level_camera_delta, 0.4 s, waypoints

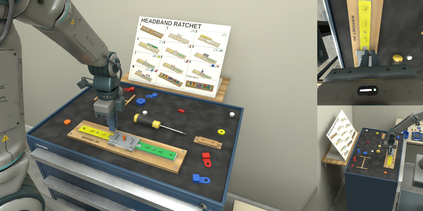R -150 485 582, 0 100 1, 26 -1 97, 8. Base. Camera 538, 0 57 82, 100 0 0

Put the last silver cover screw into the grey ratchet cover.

R506504498500500500492 B500500500
